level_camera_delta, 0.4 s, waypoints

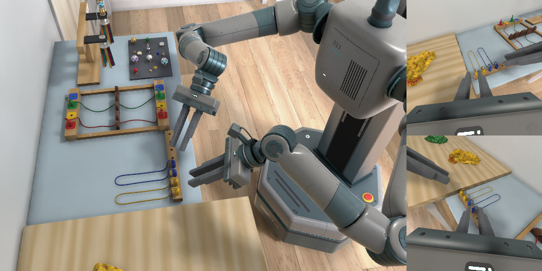R -68 876 681, -38 65 -66, -87 -1 49, 21. L -18 845 547, -75 66 6, 8 0 100, 21. Base. Camera 1723, 0 77 63, 100 -1 0

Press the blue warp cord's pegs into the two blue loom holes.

R488546475499500500500 L500500493499500500500 B500500500
